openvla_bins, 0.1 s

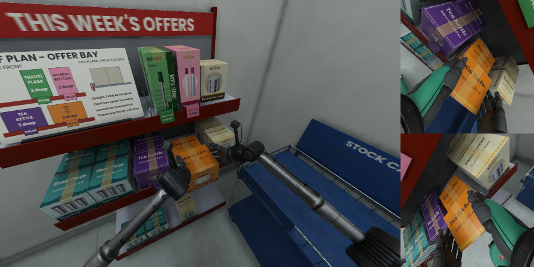R 7 102 572, -93 31 21, 22 1 98, 30, tips 55 104 74, 27 143 97, 5 154 102, -18 146 97, -40 123 85. L -15 116 558, 67 -14 73, 68 -27 -68, 32, tips 55 -104 74, 27 -147 93, 4 -155 97, -18 -147 94, -40 -125 83. Base. Head 0 36. Camera 1429, 0 -79 -61

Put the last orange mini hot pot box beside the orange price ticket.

125 124 134 128 128 128 39 128 128 128 128 128 128 128 128 128 128 128 128 128 128 128 124 125 134 128 128 128 43 128 128 128 128 128 128 128 128 128 128 128 128 128 128 128 128 128 128 128 128
